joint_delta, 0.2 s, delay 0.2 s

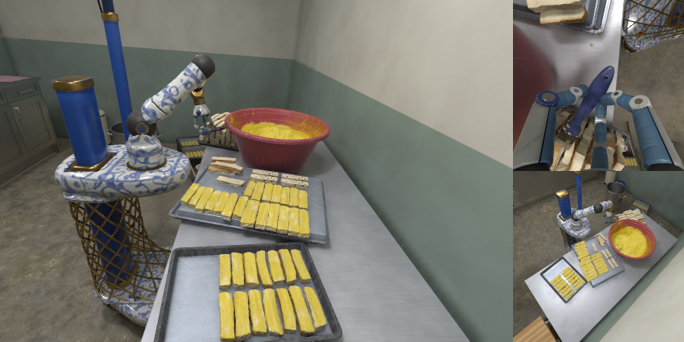R joints -20 48 71 109 121 -77 144, 256 372 994, 21 -15 -97, -85 47 -26, 16, tips 0 -26 147, 6 8 141, -7 9 142. Torso joints 583. Base. Camera 455 -985 1489, 7 88 -47, 100 -4 7

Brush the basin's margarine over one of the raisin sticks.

R474457537426457371256485t500535479i500479494m502477492 B500500500
